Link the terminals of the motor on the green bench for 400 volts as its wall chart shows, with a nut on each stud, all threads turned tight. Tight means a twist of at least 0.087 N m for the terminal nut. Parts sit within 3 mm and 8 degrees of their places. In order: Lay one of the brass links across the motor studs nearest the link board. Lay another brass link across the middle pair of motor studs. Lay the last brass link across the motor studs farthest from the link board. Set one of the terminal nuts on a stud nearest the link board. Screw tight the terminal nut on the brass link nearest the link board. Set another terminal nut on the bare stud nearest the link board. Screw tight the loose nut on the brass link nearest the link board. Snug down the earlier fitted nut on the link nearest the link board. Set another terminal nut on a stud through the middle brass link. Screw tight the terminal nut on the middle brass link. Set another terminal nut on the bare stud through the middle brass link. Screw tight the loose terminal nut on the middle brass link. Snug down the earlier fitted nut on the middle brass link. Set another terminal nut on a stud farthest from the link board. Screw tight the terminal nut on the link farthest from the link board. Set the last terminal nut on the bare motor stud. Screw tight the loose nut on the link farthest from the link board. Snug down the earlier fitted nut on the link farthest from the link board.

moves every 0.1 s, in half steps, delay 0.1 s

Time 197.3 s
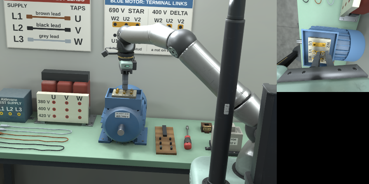C519 R494642658500600500465500593017e545573583

R500500500500384500500e515492513
R500500500500384500500
R498498499500384500500
R502498501500384500500
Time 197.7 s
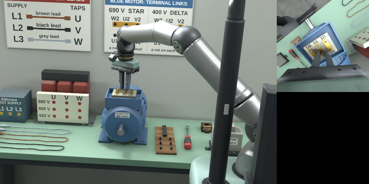C519 R494642658500600500405500531017e549571587

R500500500500384500500
R500500500500384500500
R500500500500382500500e513496512
R500500500500384500500
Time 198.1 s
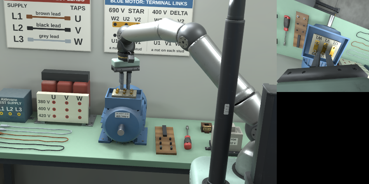C519 R494642658500600500417500444017e553569590

R499500498500384500500
R502500501500384500500
R500500500500384500500
R500500500500384500500
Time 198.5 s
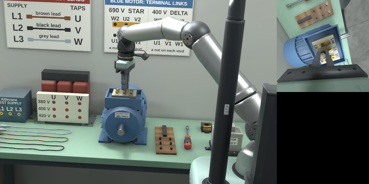C519 R494642658500600500503500400017e557568594

R500500500500384500500
R500502500500384500500e511500514
R500502500500384500500
R498502499500382500500
